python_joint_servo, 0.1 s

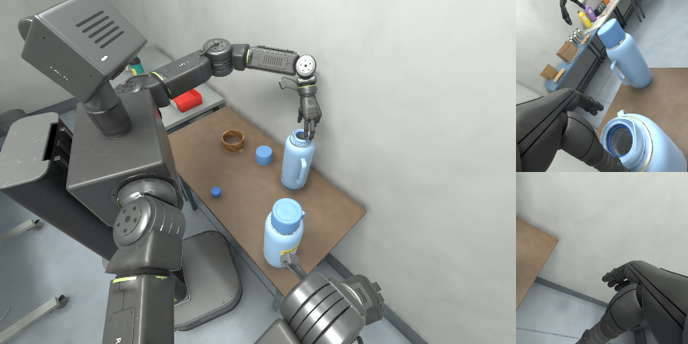R joints -64 71 92 126 88 -81 17, 358 -443 399, 0 0 -100, 100 0 0, 81, tips 13 -10 103, 18 89 104, 3 90 105, -11 90 102, -24 88 86. L joints 97 26 -98 65 131 -72 -67, 578 67 322, 0 0 -100, 16 99 0, 81, tips 13 9 104, 20 -86 105, 5 -88 105, -8 -34 55, -18 -32 49. Torso joints 736. Base. Camera 186 -461 872, 24 58 -78, 93 -38 0
right.servo_j([-1.119, 1.237, 1.602, 2.196, 1.534, -1.411, 0.296])
right.gripper.move(0.081)
right.move_thumb(0.013, -0.010, 0.103)
right.move_index(0.018, 0.089, 0.104)
right.move_middle(0.003, 0.090, 0.105)
right.move_ring(-0.011, 0.090, 0.102)
right.move_little(-0.024, 0.088, 0.086)
left.servo_j([1.686, 0.454, -1.705, 1.129, 2.287, -1.253, -1.175])
left.gripper.move(0.081)
left.move_thumb(0.013, 0.009, 0.104)
left.move_index(0.020, -0.086, 0.105)
left.move_middle(0.005, -0.088, 0.105)
left.move_ring(-0.008, -0.034, 0.055)
left.move_little(-0.018, -0.032, 0.049)
torso.move(0.736)
base.move(0.000, 0.000, 0.000)

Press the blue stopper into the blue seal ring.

left.servo_j([1.743, 0.551, -1.772, 1.339, 2.182, -1.007, -0.790])
left.move_index(0.020, -0.088, 0.105)
left.move_middle(0.005, -0.087, 0.105)
left.move_little(-0.018, -0.033, 0.050)
